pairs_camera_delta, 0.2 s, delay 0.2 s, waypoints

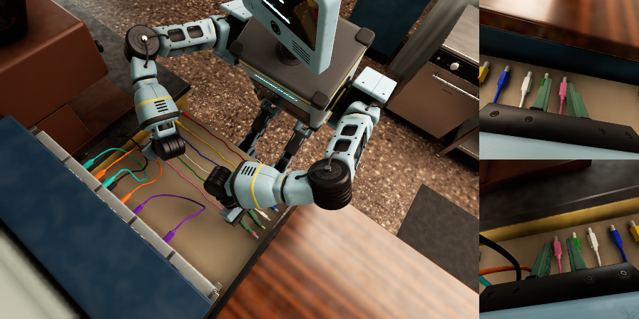R -333 -58 965, -59 -10 80, 62 -69 37, 28. L 44 218 859, 50 74 45, -64 67 -38, 28. Base. Camera 899, 7 -44 -89

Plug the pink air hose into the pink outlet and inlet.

R: position x=-5 y=+5 z=-3 rotation rx=-0.4 ry=+0.8 rz=+0.9 | L: position x=-8 y=+7 z=-6 rotation rx=+0.1 ry=+0.1 rz=-1.3 | base forward=+0 left=+0 turn_left=+0.0
